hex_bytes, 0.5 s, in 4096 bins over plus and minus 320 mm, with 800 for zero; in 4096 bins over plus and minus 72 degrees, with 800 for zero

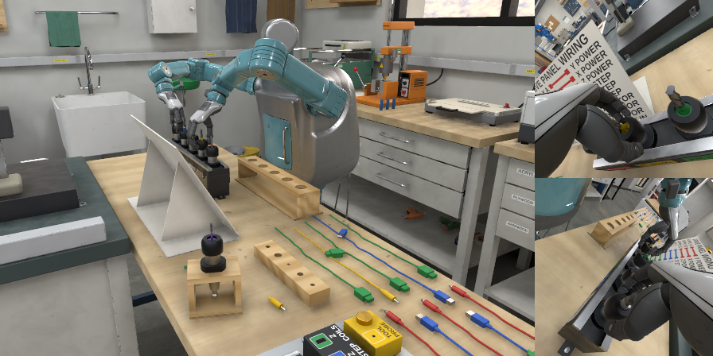R -346 373 1611, 0 100 0, 52 0 -85, 46, tips 15 16 124, 24 77 125, 6 77 125. L -219 373 1387, 0 100 1, 62 0 78, 46, tips 15 -16 125, 24 -77 126, 7 -77 125. Base. Camera 521, 0 34 94, 100 0 0

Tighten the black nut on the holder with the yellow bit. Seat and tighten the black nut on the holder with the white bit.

7F98027FE7F87FD332A7680382B8008007DF8018037E48018068017FD807806338C7F8017DA80080082D8008008277FE800800800
